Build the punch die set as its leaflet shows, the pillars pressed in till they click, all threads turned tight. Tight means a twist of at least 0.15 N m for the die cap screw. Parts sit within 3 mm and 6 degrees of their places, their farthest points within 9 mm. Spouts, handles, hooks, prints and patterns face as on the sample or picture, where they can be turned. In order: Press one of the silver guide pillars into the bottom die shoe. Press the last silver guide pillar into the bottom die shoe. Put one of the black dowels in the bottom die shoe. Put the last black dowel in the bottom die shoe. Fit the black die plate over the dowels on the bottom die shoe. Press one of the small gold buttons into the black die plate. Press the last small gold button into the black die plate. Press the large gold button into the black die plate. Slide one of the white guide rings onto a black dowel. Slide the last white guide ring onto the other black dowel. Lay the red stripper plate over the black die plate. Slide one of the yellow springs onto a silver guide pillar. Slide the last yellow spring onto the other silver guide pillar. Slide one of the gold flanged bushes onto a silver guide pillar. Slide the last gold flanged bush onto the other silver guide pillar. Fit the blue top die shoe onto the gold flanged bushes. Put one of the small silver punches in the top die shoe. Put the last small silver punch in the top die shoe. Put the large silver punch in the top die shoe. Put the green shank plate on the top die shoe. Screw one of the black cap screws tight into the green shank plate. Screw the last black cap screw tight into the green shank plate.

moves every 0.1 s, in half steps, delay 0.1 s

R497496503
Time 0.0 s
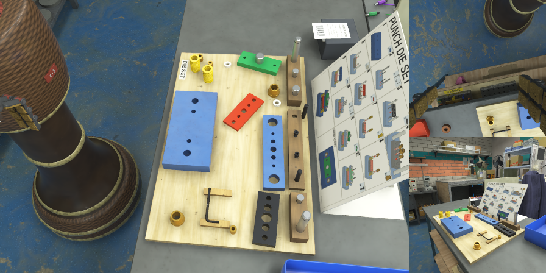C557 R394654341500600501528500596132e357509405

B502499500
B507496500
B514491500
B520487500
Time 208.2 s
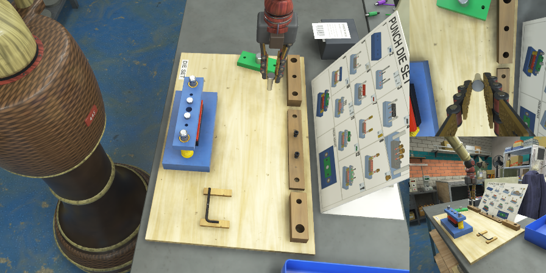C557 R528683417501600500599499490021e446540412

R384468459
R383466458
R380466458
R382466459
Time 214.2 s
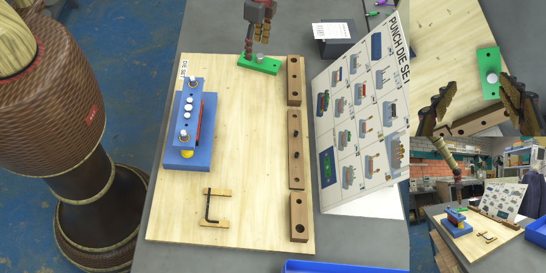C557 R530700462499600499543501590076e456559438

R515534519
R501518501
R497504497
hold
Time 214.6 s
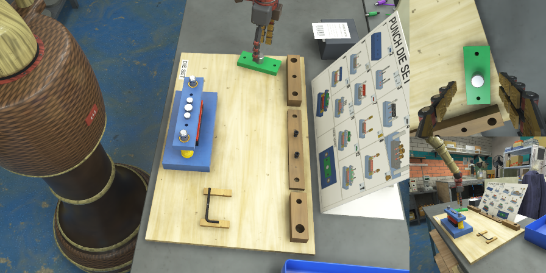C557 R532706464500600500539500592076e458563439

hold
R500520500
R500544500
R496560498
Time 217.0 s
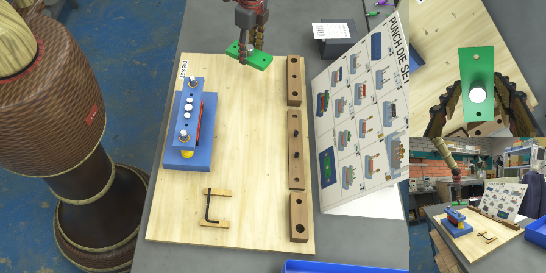C557 R517696447501600501566499575055e448547429

R424448407500552503500
R422446409499552501500
R421446407499552501500
R418450404499552501500
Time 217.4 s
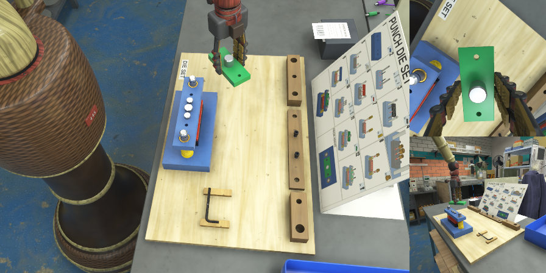C557 R501686428501600500590499544055e436533419

R420456403500552503500
R420468403500554503500
R424480407499554501500
R433494420499546501500
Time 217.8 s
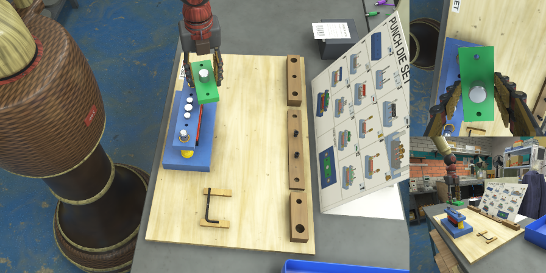C557 R485681408501600501600499506055e424524409

R446506438499534501500
R468514462499520501500
R485518484
R496510496
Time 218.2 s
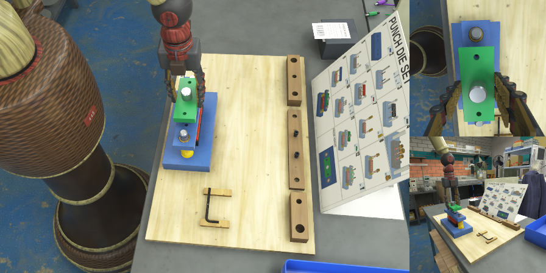C557 R477685399500600500599500489055e423525404

R499498499e492522500
Re487516501
hold
hold
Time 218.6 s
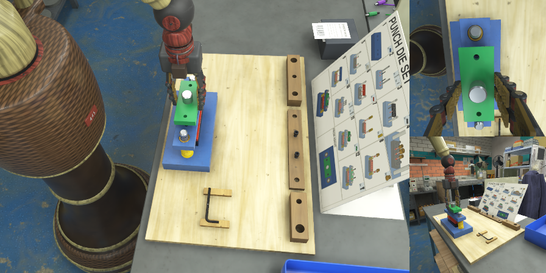C557 R477686399500600500599500490055e421526405

R499496499
R499502499
R499506499
R499502499
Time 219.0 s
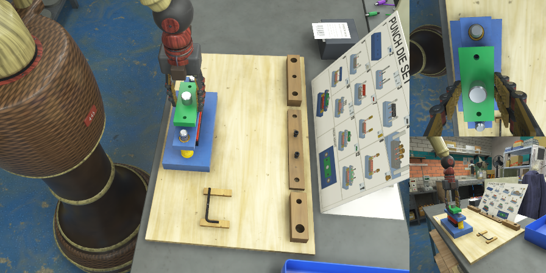C557 R477688399500600500599500490055e423528404

R496502498
R496502498
R496504498
R499504499
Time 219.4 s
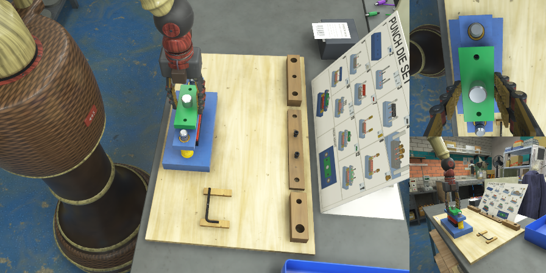C557 R477690399500600500599500490055e424529404

R496504498
R494502500
R494504500
hold
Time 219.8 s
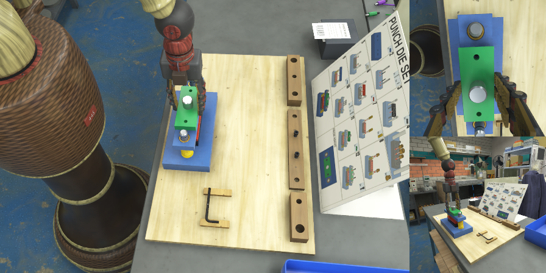C557 R477691399500600500599500490055e425530404

hold
R496504498500500500510
R497500500
hold
hold
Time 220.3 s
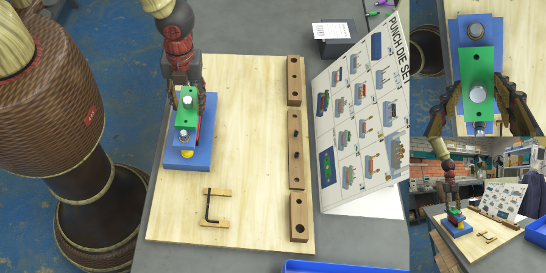C557 R477691399500600500599500490058e426530404

R496498498
hold
hold
hold
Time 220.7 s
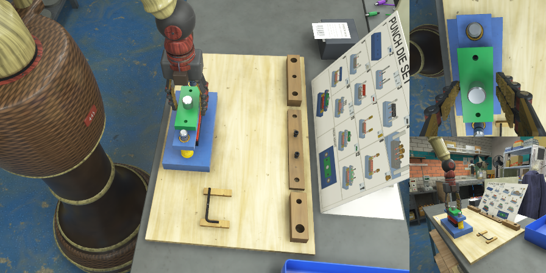C557 R477691399500600500599500490065e426530404

hold
hold
R496480498
R496458498
